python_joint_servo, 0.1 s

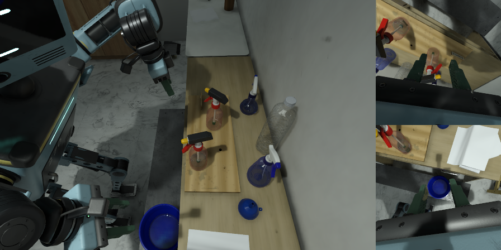R joints 141 73 -77 139 -84 84 44, 411 -250 267, 45 21 -87, 42 -91 0, 44. L joints 145 37 -86 113 -80 98 -89, 472 148 275, 23 4 -97, -25 97 -2, 46. Torso joints 325. Base. Camera 572 -330 720, -6 58 -81, 100 3 -5
right.servo_j([2.468, 1.272, -1.351, 2.430, -1.460, 1.461, 0.770])
right.gripper.move(0.044)
left.servo_j([2.539, 0.649, -1.503, 1.976, -1.388, 1.714, -1.550])
left.gripper.move(0.046)
torso.move(0.325)
base.move(0.000, 0.000, 0.000)

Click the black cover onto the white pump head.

finish()
